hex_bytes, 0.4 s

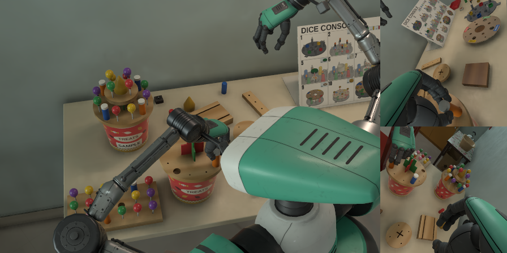R 231 769 1029, 1 100 0, -98 1 -21, 22, tips 15 28 125, 24 65 126, 7 65 126, -10 40 66, -22 40 59. L 67 912 751, 3 100 1, -63 3 -77, 12, tips 15 -32 124, 23 -60 126, 6 -60 125, -10 -43 56, -22 -42 51. Base. Camera 1126, 0 73 68, 100 0 0

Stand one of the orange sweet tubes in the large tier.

800800800800800800C4C800800800800800800800800800800800800800800800802806835800800800FF27EA8758268087C18198047D5816800800800800800800800800800
